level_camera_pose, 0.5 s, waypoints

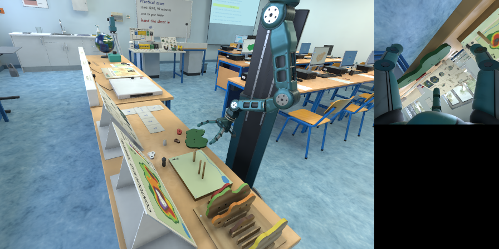R 161 569 896, -77 54 -35, -38 -82 -43, 148, tips 0 -83 153, 72 41 153, -72 41 153. Base. Camera 1407, 3 49 87, 100 -7 0
R540642474423554465462418457148t500500500i500500500m500500500 B500500500

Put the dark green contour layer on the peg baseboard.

R539635471453574452505448415135t500506500i493496501m506496500
